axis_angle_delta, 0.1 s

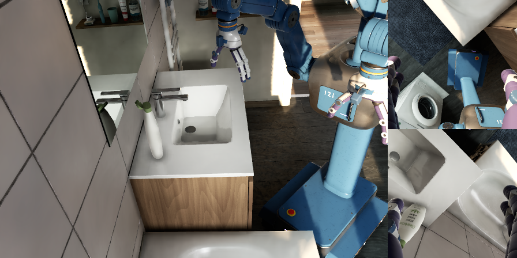R 550 -225 1246, 0 0 -100, 0 100 0, 126, tips 0 -75 146, 12 74 147, -12 74 147. L 550 225 1245, 0 0 -100, 0 -100 0, 126, tips 0 75 145, 12 -74 147, -12 -74 147. Camera 1269 463 1796, -48 -61 -62, -74 67 -9

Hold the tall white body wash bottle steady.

right position: -0.1 0.0 0.0
left position: -0.1 0.0 0.0; thumb: 0.0 -0.1 0.0; index: 0.0 0.1 0.0; middle: 0.0 0.1 0.0
